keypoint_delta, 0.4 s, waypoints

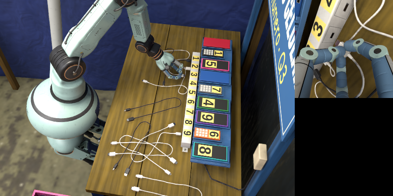R 149 1198 1100, 69 70 -17, -69 71 15, 6, tips 0 -6 141, 13 1 144, -14 1 144. Base. Camera 1232, -1 78 62, 100 1 0

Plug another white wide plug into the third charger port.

R508504495498504508506496505t500502499i482498491m517498492
